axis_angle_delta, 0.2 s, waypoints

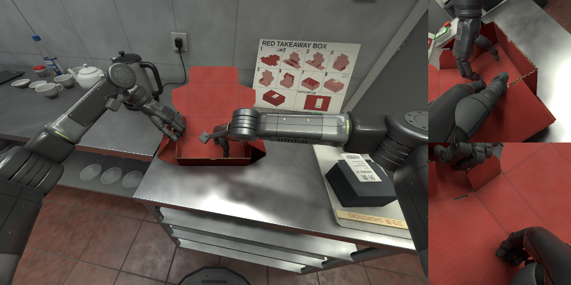R 554 -23 817, 1 0 -100, 94 35 1, 61, tips 14 8 124, 21 84 125, 4 85 125, -12 86 122, -28 88 109. L 558 178 871, -8 8 -99, 1 100 8, 0, tips 64 -96 80, 23 -81 105, 5 -84 111, -13 -78 106, -32 -69 91. Base. Head 0 38. Camera 152 1 1276, 69 0 -73, 1 -100 0

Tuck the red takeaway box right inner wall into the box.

right position: -0.2 -0.1 -1.0; rotation: -0.49 0.83 -0.25 0.8; gripper: 6.4; thumb: 0.2 0.1 0.0; index: 0.0 0.4 0.0; middle: 0.0 0.3 0.1; ring: 0.0 0.0 0.0; little: 0.0 0.0 0.0
left position: 0.1 1.5 -0.5; rotation: 0.73 0.08 0.68 0.1; thumb: 0.0 0.0 0.0; index: 0.0 0.0 0.0; middle: 0.0 -0.1 0.1; ring: 0.0 0.0 0.0; little: 0.0 0.0 0.0
base: 0.0 0.0 0.0
